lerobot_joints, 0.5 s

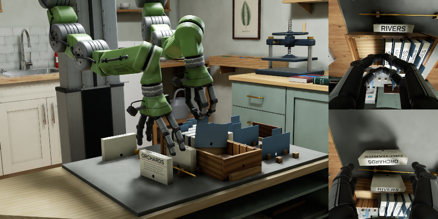R joints -4 19 41 38 146 120 -41, 603 -140 114, -1 14 -99, -100 -9 0, 126, tips 18 -74 147, 18 74 147, -18 74 146, -18 -74 146. L joints -22 32 29 44 120 136 147, 607 18 181, 3 17 -99, -100 2 -2, 0, tips 19 6 146, 18 -7 146, -18 -6 145, -18 5 145. Torso joints 791. Base. Camera 1606 -820 446, -81 56 -19, 57 82 -3
{"right_j1.pos": -3.9, "right_j2.pos": 18.6, "right_j3.pos": 40.7, "right_j4.pos": 37.8, "right_j5.pos": 146.4, "right_j6.pos": 120.0, "right_j7.pos": -41.4, "right_grip.pos": 100, "right_thumb_x.pos": 18.4, "right_thumb_y.pos": -74.0, "right_thumb_z.pos": 146.9, "right_index_x.pos": 18.4, "right_index_y.pos": 73.6, "right_index_z.pos": 146.5, "right_middle_x.pos": -18.4, "right_middle_y.pos": 74.0, "right_middle_z.pos": 146.3, "right_ring_x.pos": -18.4, "right_ring_y.pos": -74.0, "right_ring_z.pos": 146.2, "left_j1.pos": -21.9, "left_j2.pos": 31.8, "left_j3.pos": 29.0, "left_j4.pos": 44.5, "left_j5.pos": 119.7, "left_j6.pos": 136.0, "left_j7.pos": 147.4, "left_grip.pos": 0, "left_thumb_x.pos": 18.5, "left_thumb_y.pos": 6.3, "left_thumb_z.pos": 146.0, "left_index_x.pos": 18.4, "left_index_y.pos": -6.8, "left_index_z.pos": 145.6, "left_middle_x.pos": -18.4, "left_middle_y.pos": -5.6, "left_middle_z.pos": 145.3, "left_ring_x.pos": -18.4, "left_ring_y.pos": 4.7, "left_ring_z.pos": 145.0, "t1.pos": 791.3, "forward.pos": 0.0, "left.pos": 0.0, "turn_left.pos": 0.0}

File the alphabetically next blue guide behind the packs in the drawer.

{"right_j1.pos": -3.9, "right_j2.pos": 19.0, "right_j3.pos": 40.3, "right_j4.pos": 37.5, "right_j5.pos": 146.5, "right_j6.pos": 119.8, "right_j7.pos": -41.4, "right_grip.pos": 100, "right_thumb_x.pos": 18.4, "right_thumb_y.pos": -73.9, "right_thumb_z.pos": 146.9, "right_index_x.pos": 18.4, "right_index_y.pos": 73.4, "right_index_z.pos": 147.2, "right_middle_x.pos": -18.4, "right_middle_y.pos": 73.7, "right_middle_z.pos": 146.4, "right_ring_x.pos": -18.4, "right_ring_y.pos": -73.7, "right_ring_z.pos": 146.3, "left_j1.pos": -24.4, "left_j2.pos": 35.5, "left_j3.pos": 24.9, "left_j4.pos": 41.3, "left_j5.pos": 117.4, "left_j6.pos": 133.2, "left_j7.pos": 151.3, "left_grip.pos": 0, "left_thumb_x.pos": 18.4, "left_thumb_y.pos": -1.7, "left_thumb_z.pos": 142.0, "left_index_x.pos": 18.4, "left_index_y.pos": 5.4, "left_index_z.pos": 139.9, "left_middle_x.pos": -18.4, "left_middle_y.pos": 5.3, "left_middle_z.pos": 140.3, "left_ring_x.pos": -18.4, "left_ring_y.pos": -5.3, "left_ring_z.pos": 140.2, "t1.pos": 791.1, "forward.pos": 0.0, "left.pos": 0.0, "turn_left.pos": 0.0}
